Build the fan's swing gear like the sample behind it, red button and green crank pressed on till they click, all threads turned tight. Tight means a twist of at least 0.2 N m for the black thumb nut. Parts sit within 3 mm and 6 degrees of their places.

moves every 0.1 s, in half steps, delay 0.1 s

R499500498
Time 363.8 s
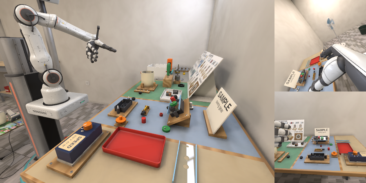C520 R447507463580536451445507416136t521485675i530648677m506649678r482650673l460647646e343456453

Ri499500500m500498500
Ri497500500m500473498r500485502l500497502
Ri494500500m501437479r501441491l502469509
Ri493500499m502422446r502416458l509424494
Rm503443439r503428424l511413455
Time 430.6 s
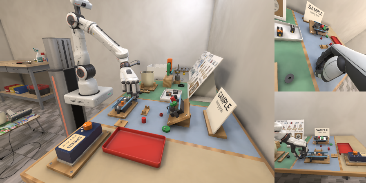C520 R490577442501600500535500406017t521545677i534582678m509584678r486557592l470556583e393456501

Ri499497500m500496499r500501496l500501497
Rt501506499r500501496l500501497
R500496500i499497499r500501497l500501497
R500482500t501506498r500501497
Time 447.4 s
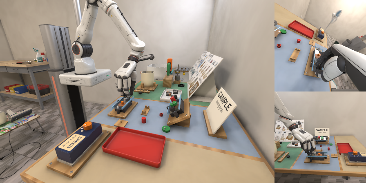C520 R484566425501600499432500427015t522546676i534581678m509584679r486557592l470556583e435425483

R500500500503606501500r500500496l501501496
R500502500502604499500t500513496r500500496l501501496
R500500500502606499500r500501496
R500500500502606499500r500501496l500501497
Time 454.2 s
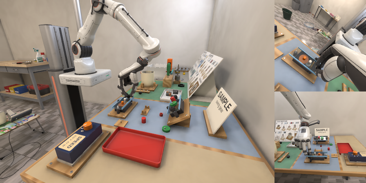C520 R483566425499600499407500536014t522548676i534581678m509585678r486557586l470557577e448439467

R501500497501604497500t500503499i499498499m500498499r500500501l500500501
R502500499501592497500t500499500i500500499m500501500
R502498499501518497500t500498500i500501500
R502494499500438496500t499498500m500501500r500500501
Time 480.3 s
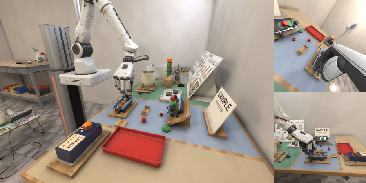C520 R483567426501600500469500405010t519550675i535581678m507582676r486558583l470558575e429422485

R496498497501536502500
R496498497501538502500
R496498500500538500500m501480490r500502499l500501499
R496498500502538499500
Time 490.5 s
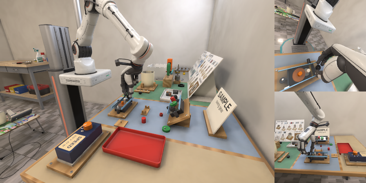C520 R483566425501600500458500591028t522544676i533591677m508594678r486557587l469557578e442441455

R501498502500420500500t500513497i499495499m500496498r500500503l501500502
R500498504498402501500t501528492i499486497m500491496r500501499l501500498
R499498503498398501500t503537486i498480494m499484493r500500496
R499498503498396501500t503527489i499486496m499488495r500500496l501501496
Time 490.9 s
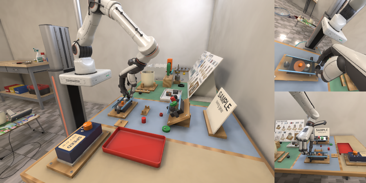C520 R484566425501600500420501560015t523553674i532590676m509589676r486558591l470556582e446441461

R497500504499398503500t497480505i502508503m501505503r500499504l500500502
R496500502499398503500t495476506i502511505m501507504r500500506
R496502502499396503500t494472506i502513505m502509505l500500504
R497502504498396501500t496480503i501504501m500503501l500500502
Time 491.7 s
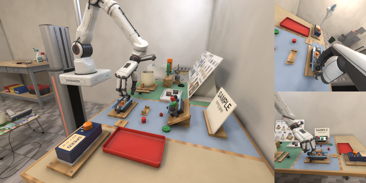C520 R484566425500600501437501423034t520537677i534592678m509592678r486557594l469556584e436426482

R497508504497404499500t501504500i500497500m500497500l501500500
R496506506499442498500t500505500i500494500m500495500
R498502505499478498500t500505500m500495500
Rt500505500i500494500m500495500
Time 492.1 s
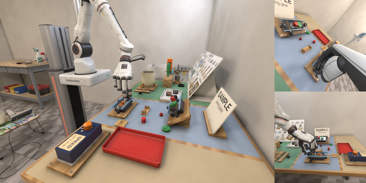C520 R483567426500600500495500400024t521543677i534588678m509589678r486557594l470555584e424420486

R500502500t500505500i500499500m500495500
Rt500500499m500495500
Rt500502499i500498499m500499499
Rt502520494i498488497m499492496r500500498l500500498
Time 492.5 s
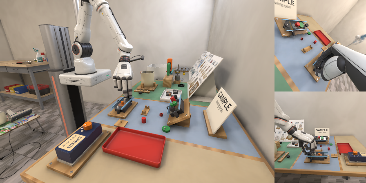C520 R483567426500600500497500400017t521546677i534585678m509583679r486557594l470555584e424420486

Rt504539485i496480493m499483491r500500496l500500496
Rt507552475i495473489m498477488r500500496l501500496
R499500498500502500500t506546479i496477490m499480490r500500496l501501496
R499498498500516500500t506541482i496479491m500482491r500500496l501501496
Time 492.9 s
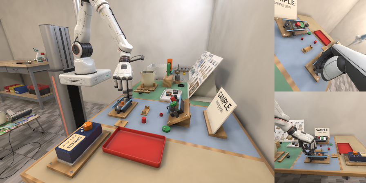C520 R483567426500600500497500400010t521550676i534582678m507581677r486557590l470556581e424420486

R499498498500530500500t507545479i495478490m501481490r500500496
R499498498500536500500t508549475i494476489m499478488r500501496l500501497
R499498498500538500500r500501496l500501497
R497498499500538500500r499501496l500501497
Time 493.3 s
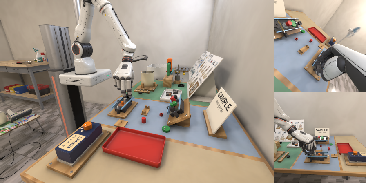C520 R483567426500600499476500403010t520550676i535581678m508582677r486557585l470557576e428421485

R497498499500538500500r499501496l500501497
R496498497502540499500
R496498497502540499500
R496498500501538502500i493476489r500502499l500501499
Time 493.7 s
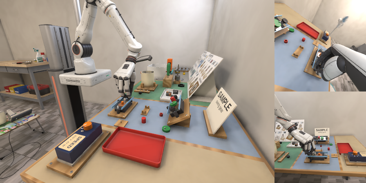C520 R483567426501600500450500413010t519550676i535581677m508582677r486558581l469558573e433424484

R496498500501538502500
R496498500500540500500
R495498503500540500500t511548476i495474489m500476488r499502499
R493498504502540499500
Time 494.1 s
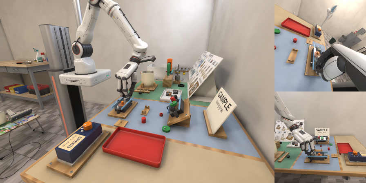C520 R484567426501600499428500430011t518550676i533582678m508583677r486560580l469559572e439427482

R495498503502540499500
R496498502502538499500
R499498503502536499500t513550475m493474486
R501498502500522500500
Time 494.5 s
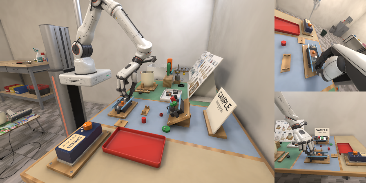C520 R483567426501600499412500453012t517550676i535582678m515584678r485561580l469559572e442430478

hold
R499498503502502499500t517549476m492472485
hold
Rt519549476m494473486
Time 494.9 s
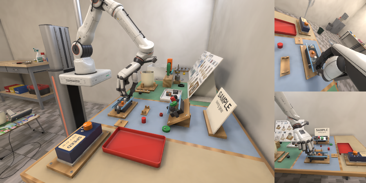C520 R484567425500600499409500458011t513550675i534581678m511585678r485561580l469559572e444432477

Rt519538485i496484493m499479490
Rt509514497i499499500m501492498
Rt502500500i501506501m501500500
R492500511t501499500i500505501m501501500
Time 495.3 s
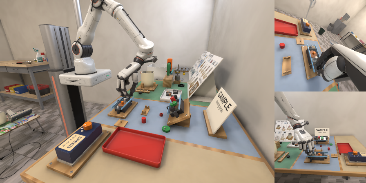C520 R484567425501600499410500457010t511550675i534578677m508585678r485561580l469559572e444431477

Rt501498500i500505501m501502500
Rt501497500i500505501m501502501
Rt503493500i500509501m501505500r500499502l500499502
Rt505493501i500513501m500508500r500500505
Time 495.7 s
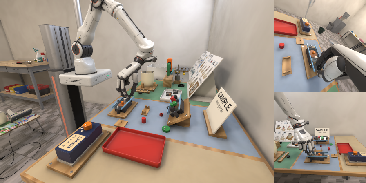C520 R484567425502600499409501458016t512547675i535583678m510587678r485561580l469559572e444431477

Rt507495501i499510500m499509501r500499506l501497507
Rt506498501i499504500m499510502r501495507l501499504
R490496507502496504500m498510502r501496506l501498507
R490492503502460504500t502500500i500498500m498510503r500498506l501499506
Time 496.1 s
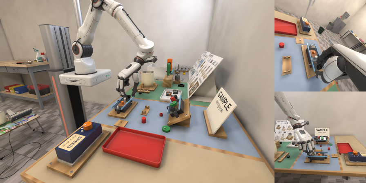C520 R485568426502600500409501458029t519541676i534593678m510589676r486557587l469557578e444432477

R491486500500422504500i500498500m498511503r500501505
R491486500499406503500t501501500m498512503r500500503
R494494501498402501500i500499500m499508502r500500502l501500502
R496506500498400501500m500501501
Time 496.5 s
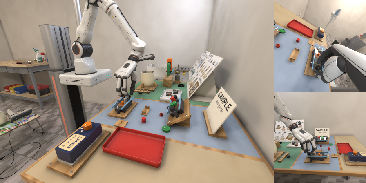C520 R483566426501600500445501416033t521542676i534591678m508600679r486557593l470556584e436425483

R496510502500406500500t500502500i500498500m501497499
R498506505500440500500t500504500i500495500m501494499
Rm502497500
Rt500503500i500495500m501498501
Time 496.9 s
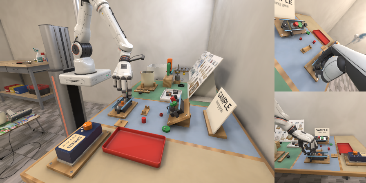C520 R483567426500600500496500400025t521544676i534588678m508593677r486557594l470556585e424420486

R500504500502498499500t500503500i500495500m501497501
R498502501t501499500i500495500m500497501
Ri500501500m500496501
Rm500495500
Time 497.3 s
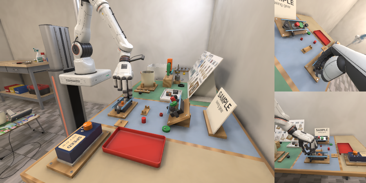C520 R483567426500600500496500400020t521545677i534584679m509589678r486557594l470556585e424420486

Rm500495500
Rm500495500
Rm500495500
Rt500509498i499496499m500496498r500500499l500500499
Rt503529490i498487495m499488493r500501496l500500497
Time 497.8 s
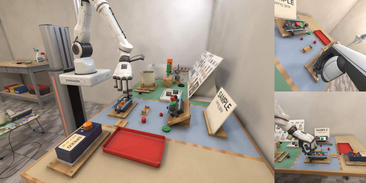C520 R483567426500600500496500400019t522544677i533585678m509583679r486557594l470556585e424420486

Rt505545480i496478491m498479488r500500496l501500496
R498500501500502500500t506546479i496477491m498478488r500500496l501501496
R498498501500516500500r500500496l501501496
R497498499500530500500t508546478i496476490m500478488r500500496l501501496
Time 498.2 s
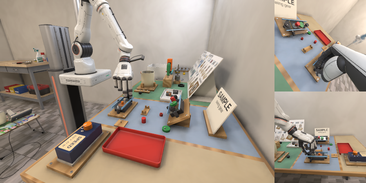C520 R483567426500600500496500400012t520549675i533583677m507582677r486557590l470556581e424420486

R497498499500536500500r500501496l500501497
R496498500500538500500i496477490r500501496l500501497
R496498500500538500500
R499498498500538500500i495476489m501482490r499501496l500501497
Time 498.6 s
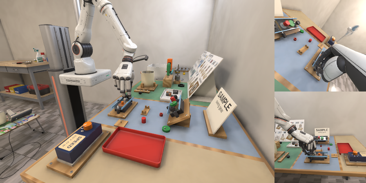C520 R483567426501600500472500404010t518549675i534583677m506579676r486558585l470557577e429422485

R499498498501538502500
R499498498501538502500t513545479m500482491r499501497l500501497
R500498500500538500500
R498498501500538500500t515546478r500502498
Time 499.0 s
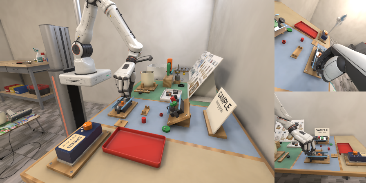C520 R483567426500600500447500415010t515549675i533582677m508580676r486558581l469559574e435425483

R496498502502538499500
R495498503502538499500
R495498503503538501500t519545478m501479489r500502499
R494498505503540501500
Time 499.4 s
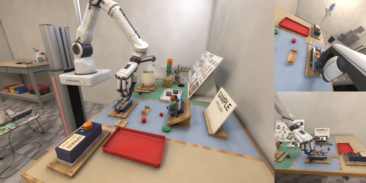C520 R484567426501600499426500433009t512551674i533581677m506582677r486560579l469559572e439428481

R495498507500540500500
R495498507500538500500t522544479m499477489
R493498508502526499500
Rt526543479r499500500
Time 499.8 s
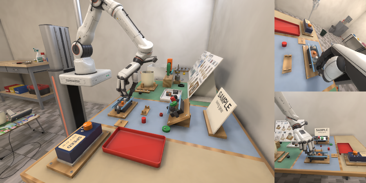C520 R484567425500600499411500454009t510552673i533579676m508585678r486561579l469559572e444431478

R492498511503508501500
Rt528544478m499475488
hold
R492500511503506501500t521534487i497485494m500481492
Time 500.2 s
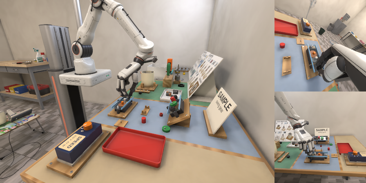C520 R484567425501600499410500456008t509552673i533579676m508585678r485561579l469559572e444431477

R492498511503498501500t508512497i499495498m500493498
R492498511501490502500t500499500i500501500m499500500
R493496508501484502500m499501500
R493494508501482502500t499498499i499501499m499502500
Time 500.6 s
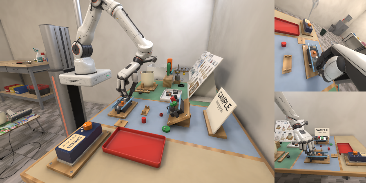C520 R484567425501600499413501451010t510551674i534580677m508585677r485561579l469559572e443431478

R493492508501484502500t500498500i499501500m500503501
R492490506502488504500t502493501i499505500m500507501r500499502l500499502
R492490506502494504500t507493502i499507500m500508500
R491492504499498503500t509495502i499508500m500508500r500497509l501497507
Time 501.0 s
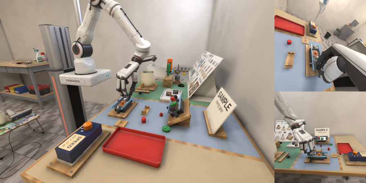C520 R484567426502600500420501440016t509548674i534585677m508586678r485561580l469559573e440429480

Rt508498502i499506501m500508501r500498506l501499505
R498498501t505499501i500502501r501496506l502497505
Rt503500501i500498501m501502501r500498505l501498504
Ri501497500m501501501l501498504
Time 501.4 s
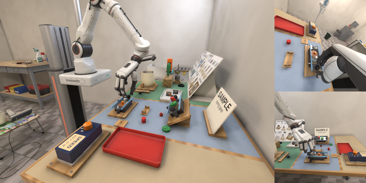C520 R483566427501600500420500440030t519542676i533593678m508594677r486557587l469556579e440428480

R497490499m501500501r500500503
R497472499t501500500r500501502l501501502
R497462499m500497500r500501502
R498464501m500496499r500501502
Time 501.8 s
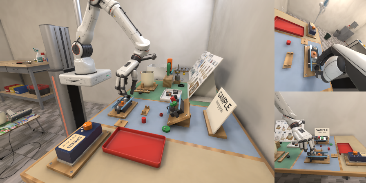C520 R483563426500600500420500440028t521543677i534590678m509595679r486556592l470554583e438427481

R502472504t500493500i500506500m500503499l500501501
R502476508500504500500i500507500
R511486526500516500500
R526502557500532500500
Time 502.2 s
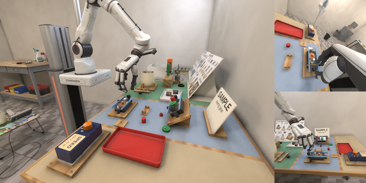C520 R484557427501600500420500440036t521538677i534595678m509595678r486557594l470556584e435425483

R537516580501544502500
R540522590501550502500
R541522593502552499500
R542522595502554499500
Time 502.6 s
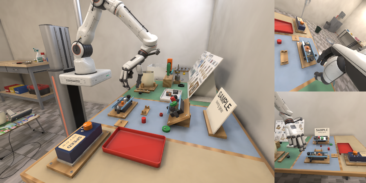C520 R491559442500600499406499467040t521536676i534597678m509597678r486557594l470556585e444430484

R539520588502550499500
R536520578504544498500
R527514560503534496500
R515508539503522496500
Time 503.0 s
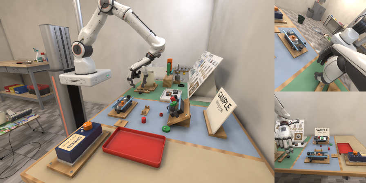C520 R500563461499600499400499503040t521536676i534597678m509597678r486557594l470556585e454437486

R506504522504514498500
R503502510504508498500
R502500504
hold
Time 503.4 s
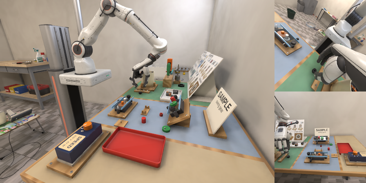C520 R503565467500600499401500516040t521536676i534597678m509597678r486557594l470556585e456439486

hold
R498500501
hold
hold
R497498499
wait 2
R497516499
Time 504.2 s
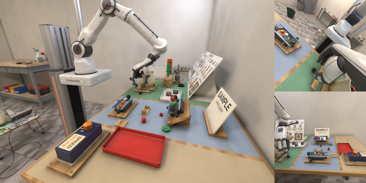C520 R503565468500600500401500516040t521536676i534597678m509597678r486557594l470556585e456439486

R498534501500502500500
R498544501
R497542499
R496536500
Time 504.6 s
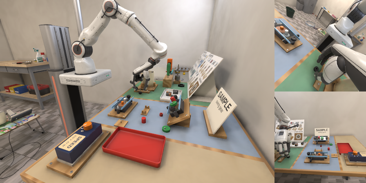C520 R503573468500600500401500517040t521536677i534597678m509597678r486557594l470556585e459442486

R497526499
R497512499
hold
hold
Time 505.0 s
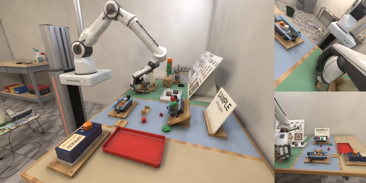C520 R503578468500600500401500517040t521536676i534597678m509597678r486557594l470556585e461445485

hold
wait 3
Rt501505500i500495500m499496500
hold
Rt500505500i500495500m500496500
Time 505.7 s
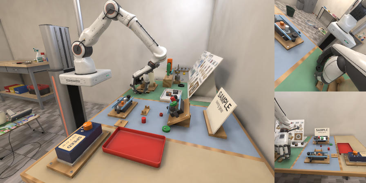C520 R503577468500600500401500517036t521538677i534595678m509595678r486557594l470556585e461445485

Rt500504500i500495500m500496500
Rt500504500i500495500m500496500
Ri500495500m500496500
Rt500504500i500495500m500496500
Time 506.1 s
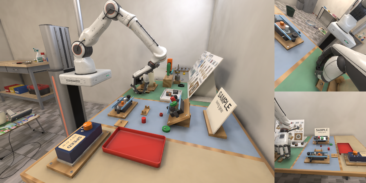C520 R503577468500600500401500517024t522543677i534589678m509590678r486557594l470556585e461445485

Rt500504500i500495500m500496500
Rt500504500i500495500m500496500
Rt500504500i500495500m500496500
Rt500499500i500497500m500501500
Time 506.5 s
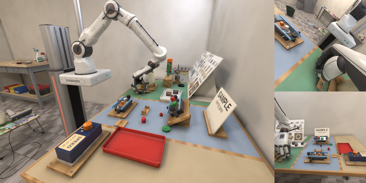C520 R503577468500600500401500517017t522546677i534583678m509586678r486557594l470556585e461445485

Rt500504499i499499499m500499499r500500499l500500499
Rt500508497i499498498m500497498r500500496l500500496
Rt500507498i499499499m500498499l501500496
Ri499498500r500500496l501501496
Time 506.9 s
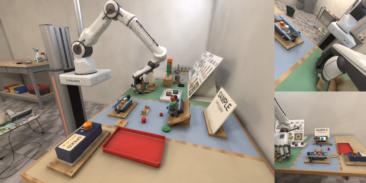C520 R503577468500600500401500517015t522548676i534583678m509586677r486557591l470556582e461445485

Rt500504499m500497499r500500496l501501496
Ri499496499r500500496
Rr500501496l500501497
hold
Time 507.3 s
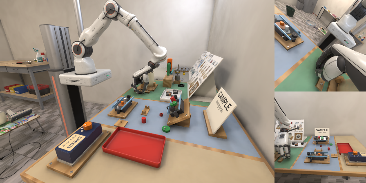C520 R503577468500600500401500517015t521547676i533583678m509586677r486557586l470557578e461445485

Rt501506499r499501497l500501498
Rr499502498l500501498
R498488501i500498499
R498470501r500502499
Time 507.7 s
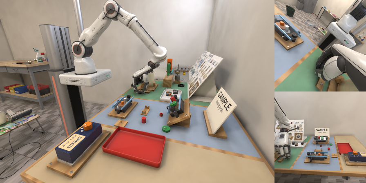C520 R503577468500600500401500517015t522547677i533582678m509586677r486559583l469558575e461445485

R496450495499496498500
R491432487500490500500
R486432471500478500500
R478448451501462502500t500507498i499496499r499501499l500500499
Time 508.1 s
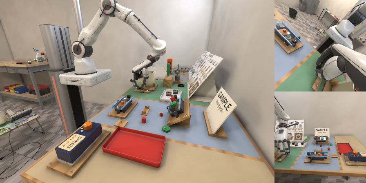C520 R502565466501600500401501511015t522548677i534583678m509586677r486560583l469559575e456439486

R470462435499452503500m500497499r499501498
R469470428498448501500r500501497l500501498
R469478428498448501500
R467488427498448501500
